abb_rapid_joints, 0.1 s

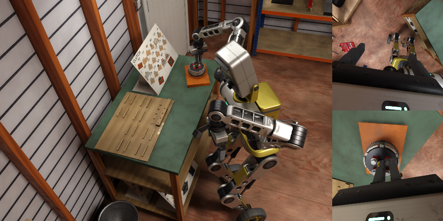R joints 51 139 -85 104 115 -64 44, 77 -612 128, 0 1 -100, -99 -11 0, 12. L joints 7 142 28 95 -31 109 -153, 283 287 466, 0 0 -100, 0 -100 0, 110. Torso joints 372. Base. Camera 550 981 1527, -9 -66 -75, -97 24 -10
T_ROB_R: MoveAbsJ [51.3,138.7,-85.0,104.0,114.8,-63.8,44.5], vmax, fine, tool0;
T_ROB_R: g_MoveTo 12.5;
T_ROB_L: MoveAbsJ [6.7,142.1,28.1,95.0,-30.7,108.7,-153.4], vmax, fine, tool0;
T_ROB_L: g_MoveTo 110.0;
Set_torso [371.6];
Set_base [0.0,0.0,0.0];

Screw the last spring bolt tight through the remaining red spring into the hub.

T_ROB_R: MoveAbsJ [51.2,139.0,-84.7,104.1,115.0,-63.9,45.5], vmax, fine, tool0;
T_ROB_R: g_MoveTo 6.9;
T_ROB_L: MoveAbsJ [6.7,142.0,28.1,95.1,-30.7,108.7,-153.4], vmax, fine, tool0;
